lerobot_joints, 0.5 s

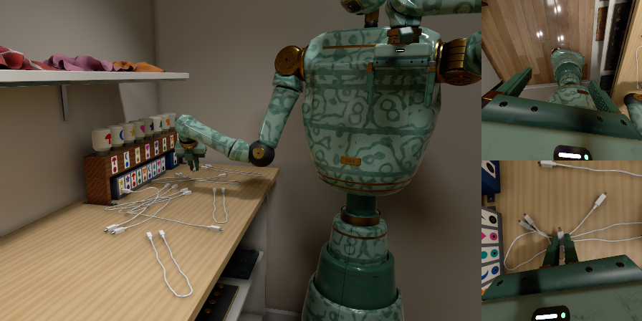R joints 21 7 71 101 1 -128 112, 120 -622 59, -46 -23 -86, -47 88 1, 11. L joints 117 42 -87 133 -102 112 -125, 295 141 359, 0 0 -100, 0 -100 0, 110. Torso joints 407. Base. Camera 1195 317 412, -81 -54 -22, -56 83 0
{"right_j1.pos": 20.5, "right_j2.pos": 6.7, "right_j3.pos": 70.9, "right_j4.pos": 101.0, "right_j5.pos": 0.5, "right_j6.pos": -128.2, "right_j7.pos": 112.4, "right_grip.pos": 10, "left_j1.pos": 117.0, "left_j2.pos": 42.1, "left_j3.pos": -87.0, "left_j4.pos": 132.9, "left_j5.pos": -101.5, "left_j6.pos": 111.9, "left_j7.pos": -124.7, "left_grip.pos": 100, "t1.pos": 406.5, "forward.pos": 0.0, "left.pos": 0.0, "turn_left.pos": 0.0}

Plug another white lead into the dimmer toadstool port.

{"right_j1.pos": 16.7, "right_j2.pos": 7.7, "right_j3.pos": 60.9, "right_j4.pos": 100.2, "right_j5.pos": 5.7, "right_j6.pos": -122.0, "right_j7.pos": 100.4, "right_grip.pos": 0, "left_j1.pos": 117.0, "left_j2.pos": 42.1, "left_j3.pos": -86.9, "left_j4.pos": 132.9, "left_j5.pos": -101.5, "left_j6.pos": 112.0, "left_j7.pos": -124.7, "left_grip.pos": 100, "t1.pos": 406.3, "forward.pos": 0.1, "left.pos": -0.1, "turn_left.pos": 0.0}
